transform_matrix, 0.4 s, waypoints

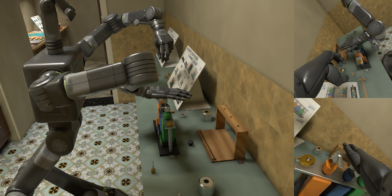R 469 -36 966, 46 -7 -88, 87 -16 47, 30, tips 56 104 74, 26 143 97, 4 153 102, -18 144 98, -40 123 85. L 461 152 1142, 0 0 -100, -29 96 0, 36, tips 15 -21 124, 24 -72 126, 7 -73 125, -10 -40 66, -22 -39 59. Base. Camera 315 -964 1470, 5 90 -43, 99 -8 -7
right matrix: 0.178 0.869 0.462 0.469 0.984 -0.163 -0.073 -0.036 0.012 0.468 -0.884 0.966; gripper: 0.030; thumb: 0.056 0.104 0.074; index: 0.026 0.143 0.097; middle: 0.004 0.153 0.102; ring: -0.018 0.144 0.098; little: -0.040 0.123 0.085
left matrix: -0.956 -0.292 0.002 0.461 -0.292 0.956 -0.003 0.152 -0.001 -0.003 -1.000 1.142; gripper: 0.036; thumb: 0.015 -0.021 0.124; index: 0.024 -0.072 0.126; middle: 0.007 -0.073 0.125; ring: -0.010 -0.040 0.066; little: -0.022 -0.039 0.059
base: 0.000 0.000 0.000

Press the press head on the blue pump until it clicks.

right matrix: 0.176 0.869 0.462 0.468 0.984 -0.163 -0.069 -0.036 0.015 0.467 -0.884 0.941
left matrix: -0.956 -0.292 0.002 0.460 -0.292 0.956 -0.003 0.150 -0.001 -0.003 -1.000 1.143; index: 0.024 -0.072 0.125; little: -0.021 -0.039 0.059
